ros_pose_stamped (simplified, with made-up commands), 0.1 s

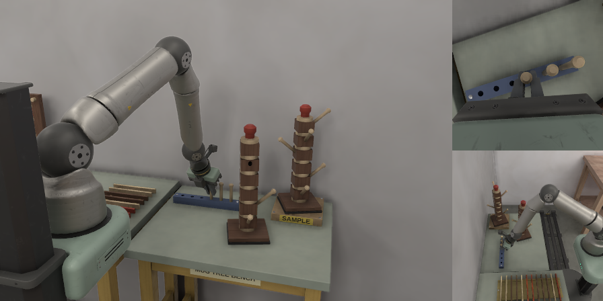R 645 -136 779, 49 -12 -86, -24 -97 0, 10. Base. Camera -635 -524 1391, 92 24 -32, 25 -97 1
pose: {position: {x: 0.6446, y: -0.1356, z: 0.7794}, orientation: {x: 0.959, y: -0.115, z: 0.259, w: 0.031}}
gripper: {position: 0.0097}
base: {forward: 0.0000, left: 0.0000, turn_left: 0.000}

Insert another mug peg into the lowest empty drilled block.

pose: {position: {x: 0.6446, y: -0.1356, z: 0.7845}, orientation: {x: 0.959, y: -0.115, z: 0.258, w: 0.031}}
gripper: {position: 0.0000}
base: {forward: 0.0000, left: -0.0002, turn_left: 0.000}
